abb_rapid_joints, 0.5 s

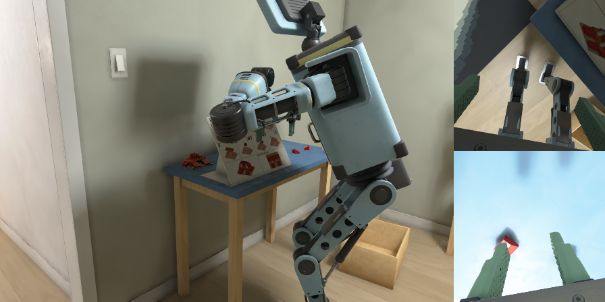R joints 98 127 -106 126 80 -59 10, 154 -565 99, 1 0 -100, -16 -99 0, 48. L joints 95 28 -67 143 88 -112 110, 279 107 228, 0 0 -100, 0 -100 0, 110. Torso joints 411. Base. Camera 193 1333 492, 16 -95 -26, -99 -17 1
T_ROB_R: MoveAbsJ [98.1,127.0,-106.0,126.1,80.1,-58.6,9.6], vmax, fine, tool0;
T_ROB_R: g_MoveTo 47.6;
T_ROB_L: MoveAbsJ [94.6,28.2,-67.2,142.9,87.9,-112.2,110.5], vmax, fine, tool0;
T_ROB_L: g_MoveTo 110.0;
Set_torso [410.6];
Set_base [0.0,0.0,0.0];

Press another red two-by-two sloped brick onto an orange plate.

T_ROB_R: MoveAbsJ [99.0,134.7,-119.7,118.2,79.6,-46.9,-10.4], vmax, fine, tool0;
T_ROB_L: MoveAbsJ [94.8,28.1,-67.1,142.9,88.0,-112.3,110.6], vmax, fine, tool0;
Set_torso [409.8];
